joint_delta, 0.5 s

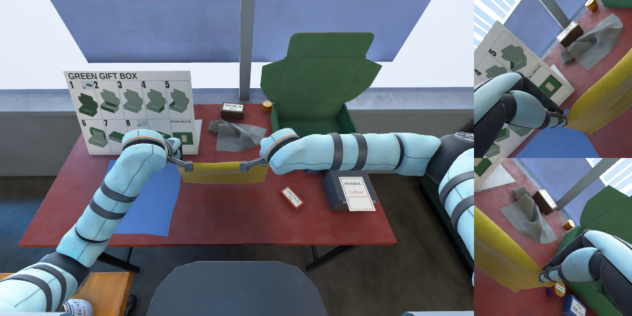R joints 62 43 -75 118 61 -102 121, 433 -79 964, 1 0 -100, 100 0 1, 0, tips 13 35 106, 15 47 106, 5 37 53. L joints 19 23 -23 123 47 -116 74, 433 164 964, 1 -1 -100, -100 0 -1, 0, tips 12 -33 106, 14 -45 106, 6 -38 53. Torso joints 343. Base. Head 0 52. Camera 87 0 1463, 58 0 -81, 0 -100 0

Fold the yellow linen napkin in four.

R471498477566491434574500t501515495i501487496m500500500 L436511476570478489523501t501488496i502512496m500500500 B500500500
